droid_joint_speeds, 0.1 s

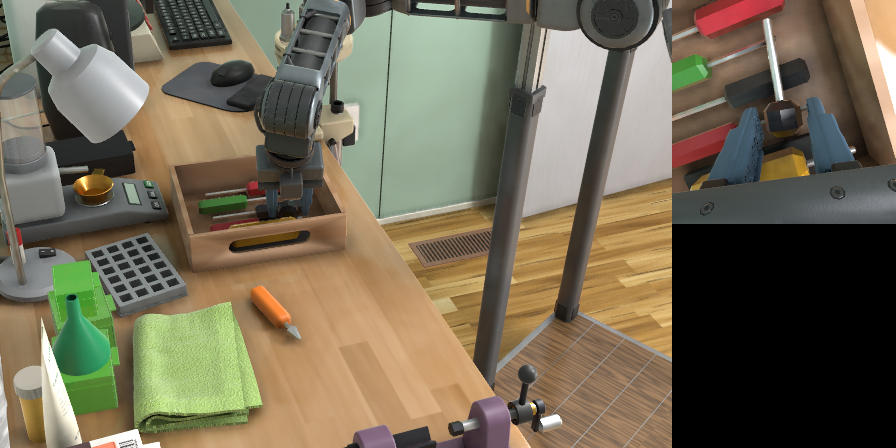R joints 74 87 -99 104 79 -101 -18, 723 -290 48, -24 -25 -94, -75 67 1, 40. Torso joints 424. Camera 1602 559 878, -62 -53 -58, -66 75 3

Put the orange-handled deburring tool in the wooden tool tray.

[0.00, 0.49, 0.05, 0.08, 0.48, 0.12, -0.02, 0.58, -0.021]
